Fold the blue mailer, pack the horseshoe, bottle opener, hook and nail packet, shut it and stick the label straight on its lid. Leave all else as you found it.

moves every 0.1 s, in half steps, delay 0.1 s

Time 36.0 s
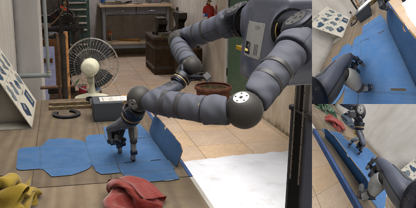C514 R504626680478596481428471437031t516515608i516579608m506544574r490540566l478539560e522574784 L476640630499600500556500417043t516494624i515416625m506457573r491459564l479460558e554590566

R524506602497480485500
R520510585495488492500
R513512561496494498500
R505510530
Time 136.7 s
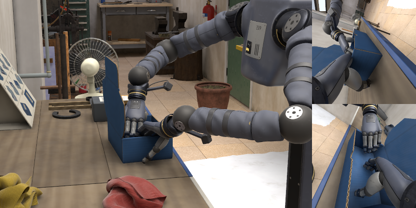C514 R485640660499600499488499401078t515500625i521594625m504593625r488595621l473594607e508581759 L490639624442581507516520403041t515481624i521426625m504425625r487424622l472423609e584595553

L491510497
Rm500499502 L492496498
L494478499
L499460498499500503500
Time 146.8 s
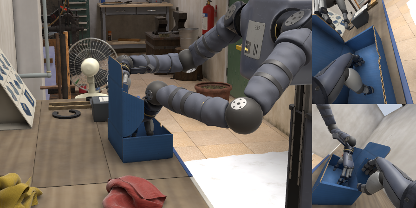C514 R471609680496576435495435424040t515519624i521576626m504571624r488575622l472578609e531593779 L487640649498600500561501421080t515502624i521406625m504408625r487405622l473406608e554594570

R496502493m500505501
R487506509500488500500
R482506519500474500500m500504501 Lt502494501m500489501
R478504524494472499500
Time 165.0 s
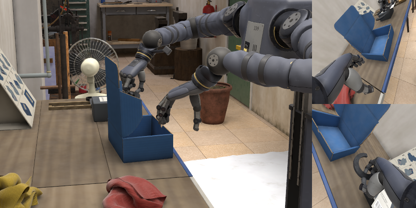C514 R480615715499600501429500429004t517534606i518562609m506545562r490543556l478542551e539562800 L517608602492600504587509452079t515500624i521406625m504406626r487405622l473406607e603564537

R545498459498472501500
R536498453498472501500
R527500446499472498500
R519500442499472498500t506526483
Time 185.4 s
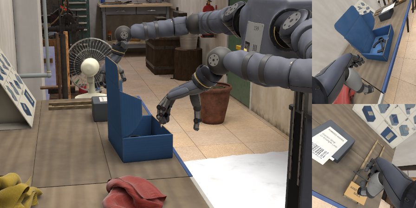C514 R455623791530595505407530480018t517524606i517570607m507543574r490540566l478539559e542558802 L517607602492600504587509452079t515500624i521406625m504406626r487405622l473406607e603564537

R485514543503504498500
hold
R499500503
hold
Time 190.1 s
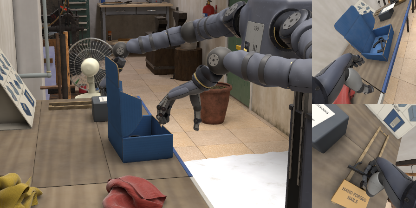C514 R453640798532595506407532482000t518541603i519554606m507544565r490541558l479539552e536566797 L517608602492600504587509452079t515500624i521406625m504406626r487405622l473406607e603564537

R506412484498494504500
R511410466496492505500i506477481r500501499l500501499
R517432449496490505500
R523458433497490507500
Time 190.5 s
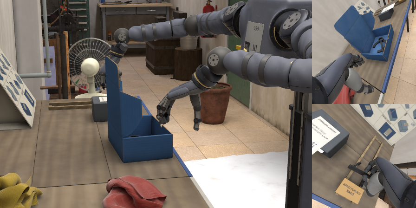C514 R454623795529596506407529478000t517542603i519555606m507545563r490542557l478541551e541559801 L517607602492600504587509452079t515500624i521406625m504406626r487405622l473406607e603564537

R528478415497490507500t505522485r500501499l500501500
R532484403496492505500
R534488394496492505500
R535490393496490505500
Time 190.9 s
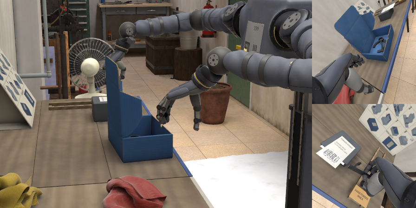C514 R459617780524597507408525471000t517542603i519555607m507545563r490542556l478542551e546554804 L517607602492600504587509452079t515500624i521406625m504406626r487405622l473406607e603564537

R537494397496490505500
R535494400496492505500
R535496400496492505500
R537498399496490505500
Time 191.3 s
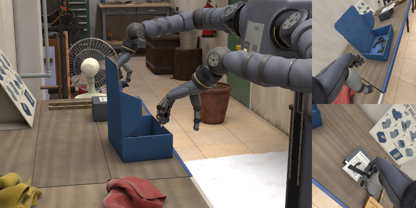C514 R466615758520598506409521465000t517542603i519555607m507545563r490543556l478542551e546553804 L517607602492600504587509452079t515500624i521406625m504406626r487405622l473406607e603564537

R537500397497490507500e478520488
R537500397497490507500i506476480e474524486
R539498395496490505500e465528480
R540500397496490505500e461538473
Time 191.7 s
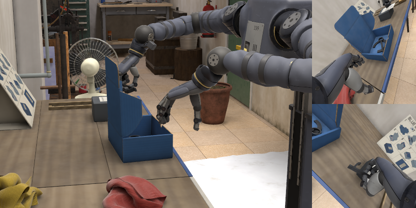C514 R474615733514599505411515457000t517542603i519555607m507545563r490543556l478542551e542558802 L517607602492600504587509452079t515500624i521406625m504406626r487405622l473406607e603564537

R537498397497490507500
R537500397496492505500
R536500398496492505500
R531500398497490507500
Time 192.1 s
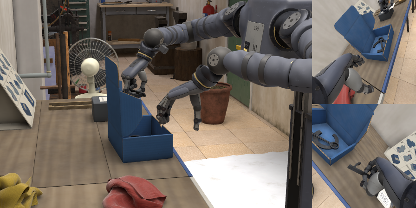C514 R482615711510599504414510451000t517542603i519555607m507545563r490543556l478542551e532567794 L517607602492600504587509452079t515500624i521406625m504406626r487405622l473406607e603564537

R525500395497490507500
R519502394496492505500
R514504393498492504500t505521486i506476479
R506504393498492504500e446534404
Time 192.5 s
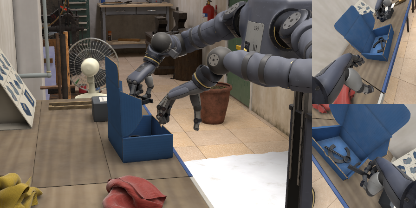C514 R487615688505600502417506445000t517542603i519555607m507545563r490543556l478542551e520579779 L517607602492600504587509452079t515500624i521406625m504406626r487405622l473406607e603564537

R499504393499494506500
R496506392497494507500
R494510396498494504500
R491514403498494504500
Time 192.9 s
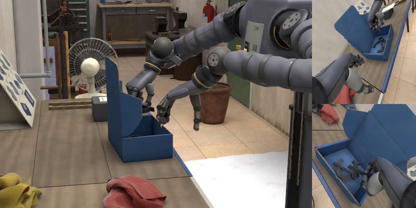C514 R487617665502600501419502441000t518542603i519554607m507545563r490543556l478542551e510586758 L517607602492600504587509452079t515500624i521406625m504406626r487405622l473406607e603564537

R490532430498496504500
R490552459
R489570483
R490574495e517524503
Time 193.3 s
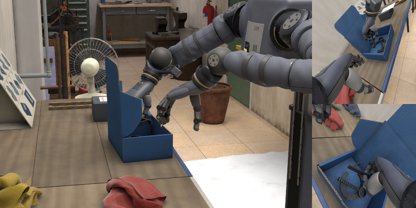C514 R485624649500600501421501438000t518542603i519554607m507545563r490543556l478542551e508591744 L517608602492600504587509452079t515500624i521406625m504406626r487405622l473406607e603564537

R491568501e516518506
R494554502
R498538501i506476478
R500522500
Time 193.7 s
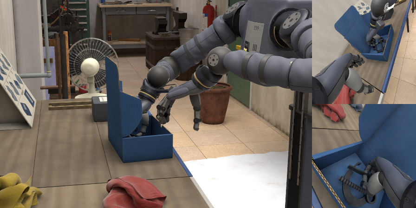C514 R483638648500600500421500438000t518542603i519554607m507545563r490543556l478542551e511596744 L517607602492600504587509452079t515500624i521406625m504406626r487405622l473406607e603563537

R500510500
hold
hold
hold
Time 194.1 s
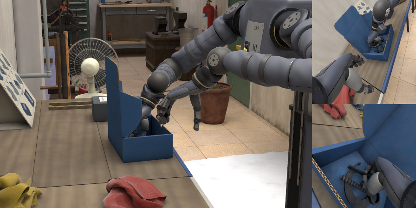C514 R483641648500600500421500439000t518542603i519554607m507545563r490543556l478542551e512597744 L517608602492600504587509452079t515500624i521406625m504406626r487405622l473406607e603564537

hold
Rt505521487
R499498503
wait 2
R500498500
hold
Rt504516491i505480484
Rt501506497i501492495
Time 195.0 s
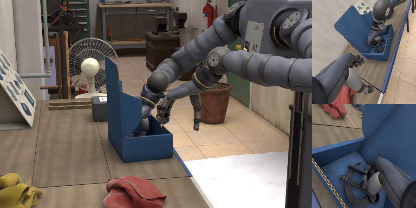C514 R483641648500600500421500439000t518542604i519554607m507545563r490543556l478542551e512597744 L517607602492600504587509452079t515500624i521406625m504406626r487405622l473406607e603564537

Rt500499500i500501500
R499498498t500498500i500502500
Rt500497500i500503500
Rt500496501i500503499
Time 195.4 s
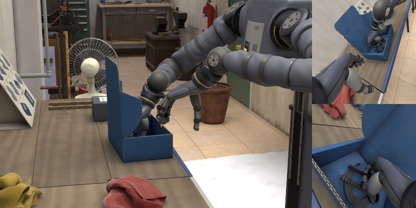C514 R482641648500600500421500439000t517541604i519556608m507545563r490543556l478542551e512597744 L517607602492600504587509452079t515500624i521406625m504406626r487405622l473406607e603564537

Rt500489502i499509499m500499505r500500503l500498504
Rt500488503i499509500m500498507r500499503l500499503
Rt500491502m500498508r500498507l501498506
Rt500495501i499502501m499500506r500499503l501500503
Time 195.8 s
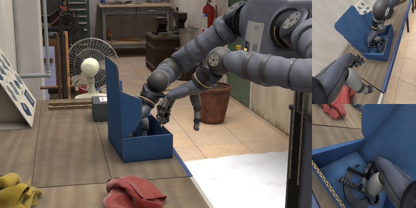C514 R482640648500600500421500439008t517531606i518565607m507543567r490542558l478541553e512597744 L517607602492600504587509452079t515500624i521406625m504406626r487405622l473406607e603564537

Rt500497500m499501504l500500503
Rm500501503r500500502l500500502
hold
Rm500500501
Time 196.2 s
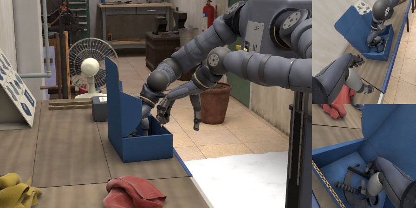C514 R482641648500600500421500439014t517526607i517567608m506543573r490541562l478540557e512597744 L517607602492600504587509452079t515500624i521406625m504406626r487405622l473406607e603564537

R503494501r500500502l500500501
R507454503
R510412505t500501500r500500502
R513396513l501499501e473460506
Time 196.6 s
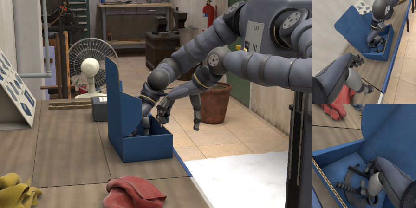C514 R483637648500600500421500438015t517525607i517567608m506543574r490541564l478540559e511596744 L517608602492600504587509452079t515500624i521406625m504406626r487405622l473406607e603564537

R514406525t500502500r500499501
R511436553500502500500
R510466584500506500500
R509484604502508499500
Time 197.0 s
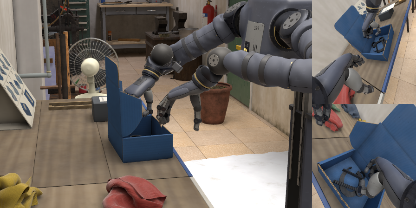C514 R486618654499600500421499439013t517527607i517567608m506543574r490540566l479539560e508589749 L517608602492600504587509452079t515500624i521406625m504406626r487405622l473406607e603564537

R509490612501508497500
R506494611501510497500
R503494610501514497500e549458604
R499496611501518494500
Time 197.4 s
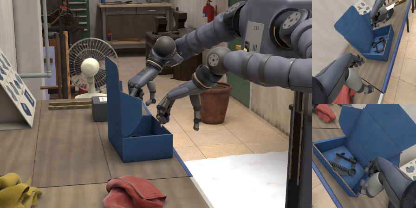C514 R488615677500600500417500444013t517527607i517567608m506543574r490540566l479539560e516584770 L517607602492600504587509452079t515500624i521406625m504406626r487405622l473406607e603564537

R494496611502522492500
R490496612502526489500
R484496611502528489500
R481496610501530487500
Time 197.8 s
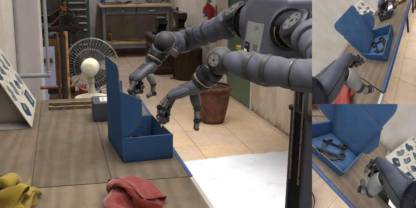C514 R487614701505600500409505458013t517527607i517567608m506543574r490540566l479539560e528573790 L517607602492600504587509452079t515500624i521406625m504406626r487405622l473406607e603564537

R480496611503534486500
R478496612503534486500
R480498611503534486500
R480498611503534486500
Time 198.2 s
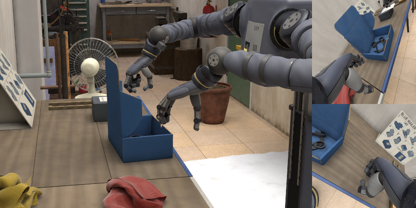C514 R484614725515599499403515481013t517527607i517567608m506543574r490540566l479539560e541560801 L517607602492600504587509452079t515500624i521406625m504406626r487405622l473406607e603564537

R480498611503534486500
R479498610501532487500
R479498607502528489500
R480500601503522493500
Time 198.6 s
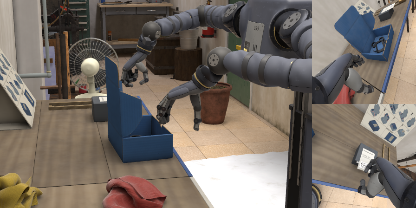C514 R480613749524597495403525506013t517527607i517567608m506543574r490540566l479539560e550549806 L517607602492600504587509452079t515500624i521406625m504406626r487405622l473406607e603564537

R481504596502516496500
R482506589501506502500
R482508581502498506500
R483510576502492511500
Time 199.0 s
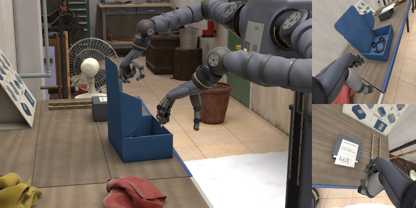C514 R476614770527596493405527517013t517527607i517567608m506543574r490540566l479539560e556542807 L517607602492600504587509452079t515500624i521406625m504406626r487405622l473406607e603564537

R483514569502484513500
R484516563502476518500e518486502
R483518559501472521500
R483518559501470523500
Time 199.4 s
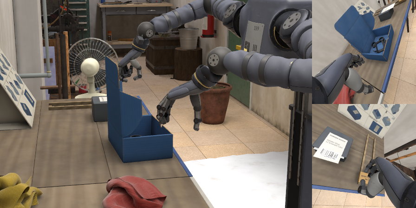C514 R472617785518598496402518507013t517527607i517567608m506543574r490540566l479539560e560538808 L517607602492600504587509452079t515500624i521406625m504406626r487405622l473406607e603564537

R485518558503470522500
R486514548502474518500
R490510535502480513500
R495506518501490509500
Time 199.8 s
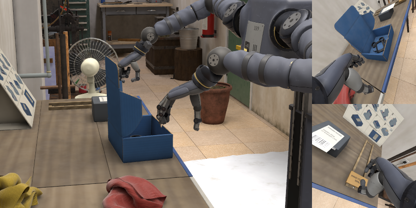C514 R469620796505600499401505488013t517527607i517567608m506543574r490540566l479539560e562537808 L517607602492600504587509452079t515500624i521406625m504406626r487405622l473406607e603564537

R499502506
hold
hold
hold
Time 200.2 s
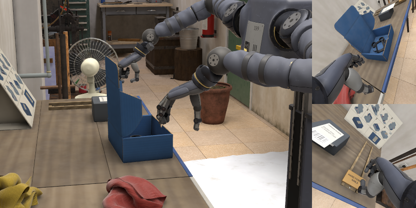C514 R468621799500600500402500482013t517527607i517567608m506543574r490540566l479539560e562537808 L517607602492600504587509452079t515500624i521406625m504406626r487405622l473406607e603564537

Rt501498504i499504506m500500505r500500501
Rt501488513i499515515m499504521r500498512l500499504
Rt501473517i502529516m498525542r498512541l501500525
Rt498467512i504532509m498548544r496544554l497523546
Rt499472504i503520502m499557529r497561542l491557540
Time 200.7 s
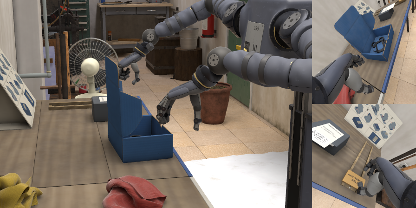C514 R468621799500600500402500482035t518516619i516583623m505547597r490538582l480537567e562537808 L517607602492600504587509452079t515500624i521406625m504406626r487405622l473406607e603564537

Rt497485499i503509499m500537509r499551516l492563518
Ri502503500m500520501r501529500l497540499
Rr500513498l500517493
Rr500507499l500506497
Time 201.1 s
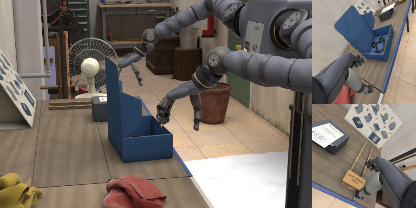C514 R468621799500600500402500482096t516488623i521605624m504602625r487600623l472598606e562537808 L517607602492600504587509452079t515500624i521406625m504406626r487405622l473406607e603564537

R500500500t500508501i500497501m500495500r500497499l500496502
R503506501t500516502i500489501m500489500r500489500l500491504
R504512502t500515501i500489501m500489500r500489500
R504516502t500507500i500490500m500489500r500488500l500497501
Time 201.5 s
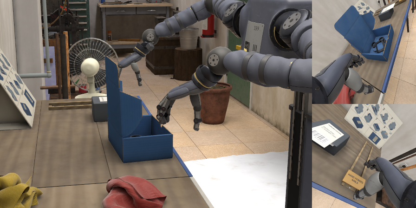C514 R468622799500600500402500482090t515496624i521600626m504600626r488601622l472597606e562537808 L517607602492600504587509452079t515500624i521406625m504406626r487405622l473406607e603564537

R504518502t500502499i500498499m500496499r500496500l500498501
R503520501t500502500i500498500m500495500r500496500
R501520502i500497500r500498500
R499520503t500510500m500497500
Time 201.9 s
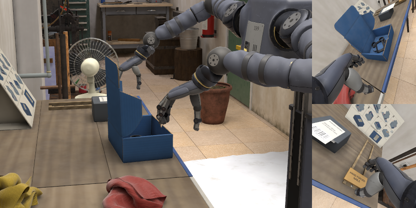C514 R469625800500600500402500482072t515504624i521591626m504591625r488591622l472592608e561538808 L517607602492600504587509452079t515500624i521406625m504406626r487405622l473406607e603564537

R501520502t500501500i500499500m500499500
R501520502t500509500i500497500m500497500
R500520500t500495500i500500499m500501500
R500526500m500501500
